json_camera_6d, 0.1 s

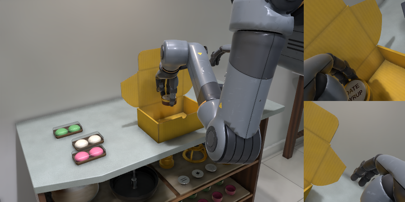R 267 -126 1059, -32 77 55, -57 -62 53, 66, tips 17 5 124, 27 88 125, 6 88 125, -16 89 121. L 62 -9 972, 3 91 40, 23 39 -89, 48, tips 17 -15 124, 27 -80 124, 6 -79 124, -14 -42 57. Base. Camera 522, -2 -91 -41
{"right": {"position": [0.267, -0.126, 1.059], "rotation": [-0.753, 0.142, -0.642, -0.573, -0.621, 0.535], "gripper": 0.066, "thumb": [0.017, 0.005, 0.124], "index": [0.027, 0.088, 0.125], "middle": [0.006, 0.088, 0.125], "ring": [-0.016, 0.089, 0.121]}, "left": {"position": [0.062, -0.009, 0.972], "rotation": [0.973, -0.118, 0.199, 0.229, 0.387, -0.893], "gripper": 0.048, "thumb": [0.017, -0.015, 0.124], "index": [0.027, -0.080, 0.124], "middle": [0.006, -0.079, 0.124], "ring": [-0.014, -0.042, 0.057]}, "base": [0.000, 0.000, 0.000]}

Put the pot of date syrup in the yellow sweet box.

{"right": {"position": [0.267, -0.126, 1.059], "rotation": [-0.753, 0.142, -0.642, -0.573, -0.621, 0.535], "gripper": 0.066, "thumb": [0.017, 0.005, 0.123], "index": [0.027, 0.088, 0.125], "middle": [0.006, 0.089, 0.125], "ring": [-0.017, 0.088, 0.121]}, "left": {"position": [0.099, -0.021, 0.997], "rotation": [0.988, -0.086, 0.128, 0.152, 0.395, -0.906], "gripper": 0.034, "thumb": [0.018, -0.024, 0.123], "index": [0.026, -0.073, 0.124], "middle": [0.006, -0.075, 0.123], "ring": [-0.013, -0.042, 0.057]}, "base": [0.000, 0.000, 0.000]}
